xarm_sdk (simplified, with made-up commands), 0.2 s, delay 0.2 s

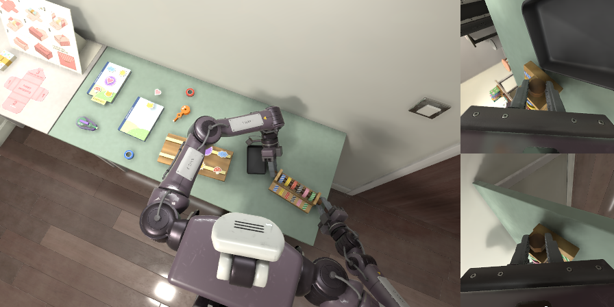R 354 -274 45, 68 41 -60, -71 18 -68, 26. L 414 -53 45, -68 -42 -60, 71 -17 -69, 28. Base. Camera 81 33 1151, 30 10 -95, 33 -94 1
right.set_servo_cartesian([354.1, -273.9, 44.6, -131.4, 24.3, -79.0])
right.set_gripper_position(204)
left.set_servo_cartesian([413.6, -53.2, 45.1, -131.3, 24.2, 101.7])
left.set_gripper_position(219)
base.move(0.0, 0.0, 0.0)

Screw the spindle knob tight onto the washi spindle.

right.set_servo_cartesian([355.2, -272.8, 45.0, -147.1, 29.9, -85.6])
right.set_gripper_position(136)
left.set_servo_cartesian([412.7, -52.0, 43.8, -143.8, 28.7, 96.1])
left.set_gripper_position(149)
base.move(0.0, 0.1, 0.0)
